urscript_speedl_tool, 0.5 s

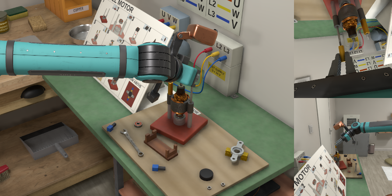R 124 641 1043, 50 57 65, -79 0 61, 12. Camera 853, 0 56 83, 100 0 0

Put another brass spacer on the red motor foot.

speedl(in_tool([0.018, 0.000, 0.013, 0.00, 0.00, 0.00]), a=5)
rq_move(254)
